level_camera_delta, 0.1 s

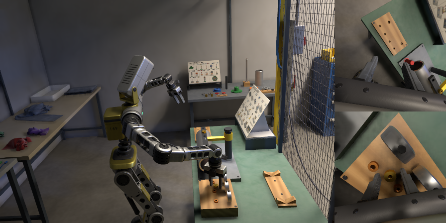R 178 926 1263, 0 100 0, 84 0 -55, 44. L 37 676 1988, 41 91 3, 61 -25 -75, 56. Base. Camera 1775, -3 35 94, 100 10 0

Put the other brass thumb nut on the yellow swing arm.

R500500500501500501470 B500500500
